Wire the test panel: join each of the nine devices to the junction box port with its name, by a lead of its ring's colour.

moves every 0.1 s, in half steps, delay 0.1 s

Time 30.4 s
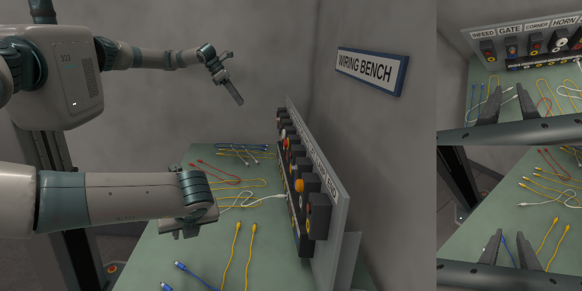C522 R472618389479581555594500535034e417534314 L523571550557582493489500401035e431526620

R480540509500454500500
R481540507500452500500
R482540505500452500500
R484540506500454500500
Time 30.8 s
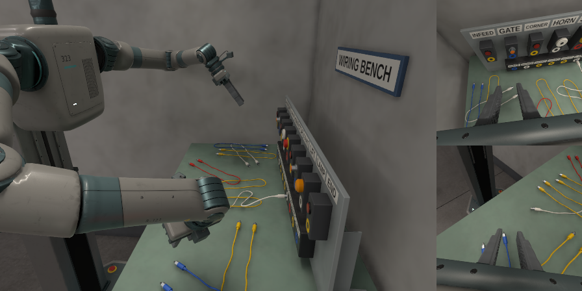C522 R469625391465581547580500560034e425538320 L523571550557582493489500401035e431526620

R485542505500456500500
R489544502498466499500e542520539
R492544502498480499500
R496530499
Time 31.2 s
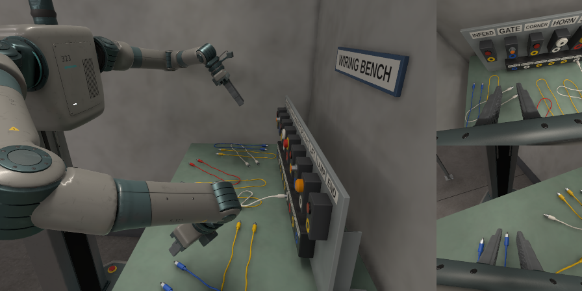C522 R467632391454581537563500577034e432542327 L523571550557582493489500401035e431526620

hold
R498504499501500498500
hold
hold
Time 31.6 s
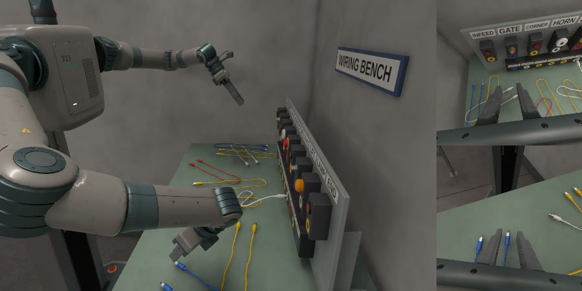C522 R466635391454581536562500579034e432543327 L523571550557582493489500401035e431526620

hold
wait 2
R498498496 L499498497
hold
hold
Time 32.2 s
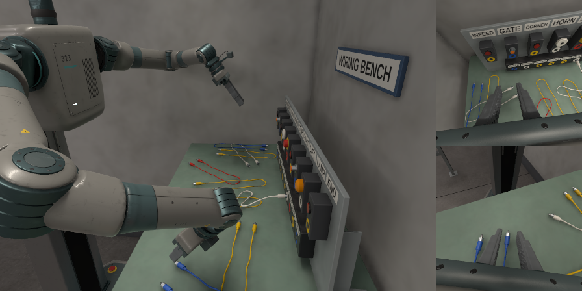C522 R466635391454581537562500579034e432543327 L524571550557582493489500401035e431526619

hold
hold
R498522499
R498542499
R498552499
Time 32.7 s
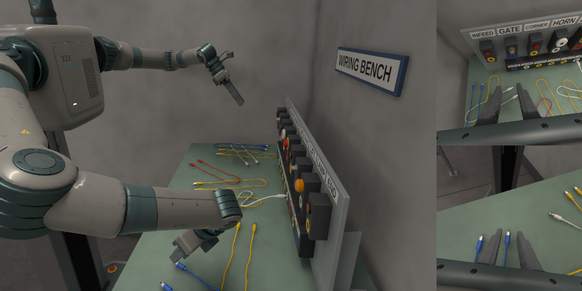C522 R466639391454581537562500579034e432545328 L524571550557582493489500401035e431526619

R501546498
R498536499
R498528499
hold
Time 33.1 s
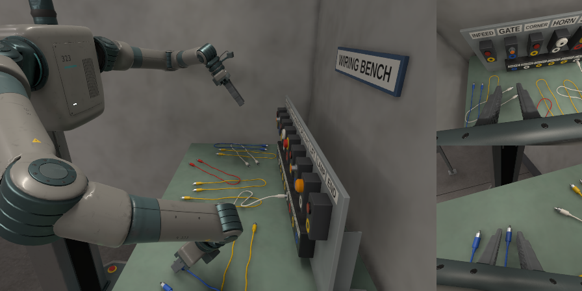C522 R467646391454581537562500578034e433549331 L524571550557582493489500401035e431526619

R498508499
hold
R498500499500500500466
hold
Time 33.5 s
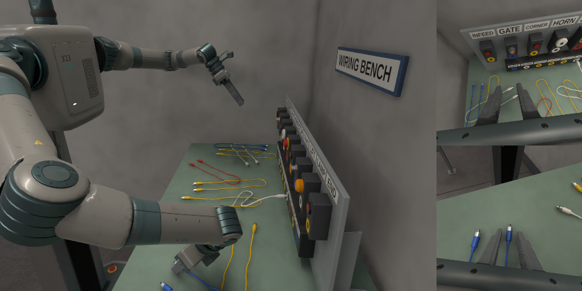C522 R467647391454581537562500578033e433549331 L524571550557582493489500401035e431526619

hold
hold
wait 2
R498476499
R498452499498502499500e502470487
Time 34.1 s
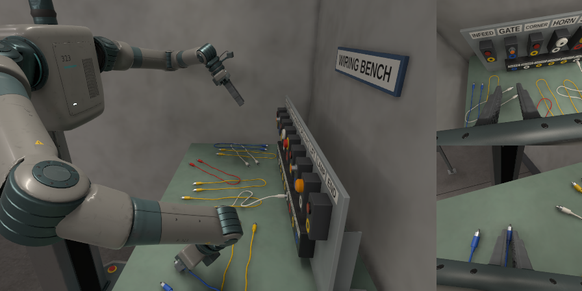C522 R467647391454581537562500578012e433549331 L524571550557582493489500401035e431526619

R502432501500512500500e489462474
R502426504500526500500e478458464
R504426505502540501500
R507428507500546500500
